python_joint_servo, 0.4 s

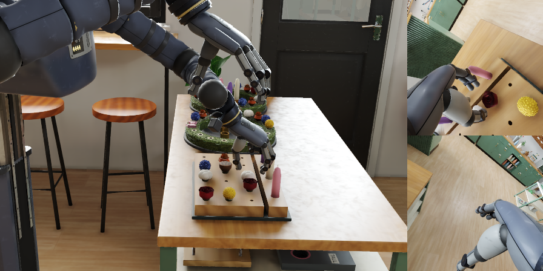R joints 91 66 -71 122 -109 86 -126, 501 -268 410, 0 0 -100, 100 0 0, 96, tips 15 -12 123, 21 106 124, 4 106 125, -13 107 122, -28 104 102. L joints 49 30 -76 104 16 -89 68, 525 118 110, -1 21 -98, -100 -4 0, 46, tips 15 -16 125, 24 -77 125, 6 -78 125, -10 -41 66, -21 -39 59. Torso joints 800. Base. Camera 603 -1109 640, -15 93 -34, 98 18 3
right.servo_j([1.594, 1.159, -1.232, 2.124, -1.899, 1.494, -2.207])
right.gripper.move(0.096)
right.move_thumb(0.015, -0.012, 0.123)
right.move_index(0.021, 0.106, 0.124)
right.move_middle(0.004, 0.106, 0.125)
right.move_ring(-0.013, 0.107, 0.122)
right.move_little(-0.028, 0.104, 0.102)
left.servo_j([0.864, 0.520, -1.325, 1.814, 0.282, -1.551, 1.179])
left.gripper.move(0.046)
left.move_thumb(0.015, -0.016, 0.125)
left.move_index(0.024, -0.077, 0.125)
left.move_middle(0.006, -0.078, 0.125)
left.move_ring(-0.010, -0.041, 0.066)
left.move_little(-0.021, -0.039, 0.059)
torso.move(0.800)
base.move(0.000, 0.000, 0.000)

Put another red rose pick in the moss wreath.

right.servo_j([1.595, 1.158, -1.232, 2.123, -1.899, 1.495, -2.206])
left.servo_j([0.847, 0.519, -1.331, 1.798, 0.265, -1.528, 1.186])
left.move_ring(-0.010, -0.041, 0.065)
